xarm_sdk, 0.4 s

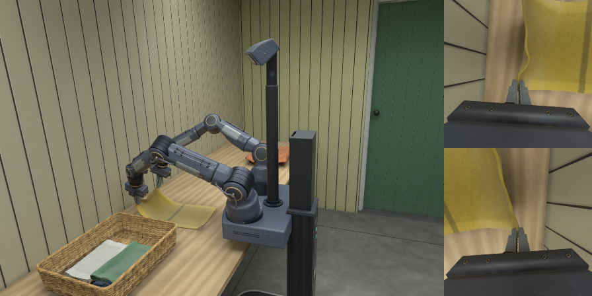R 683 -133 912, 28 0 -96, 96 0 28, 2. L 674 79 904, 26 -26 -93, -96 0 -27, 3. Base. Camera -350 1312 1612, 38 -88 -28, -92 -38 -5
right.set_servo_cartesian([683.0, -133.1, 911.6, 163.9, 0.0, 89.9])
right.set_gripper_position(19)
left.set_servo_cartesian([674.5, 79.0, 903.6, -163.8, -14.3, -94.3])
left.set_gripper_position(23)
base.move(0.0, 0.0, 0.0)

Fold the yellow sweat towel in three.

right.set_servo_cartesian([659.6, -133.0, 919.6, 166.0, 0.2, 90.6])
right.set_gripper_position(0)
left.set_servo_cartesian([652.2, 79.0, 911.7, -165.6, -14.5, -92.9])
left.set_gripper_position(25)
base.move(-0.2, 0.1, 0.0)
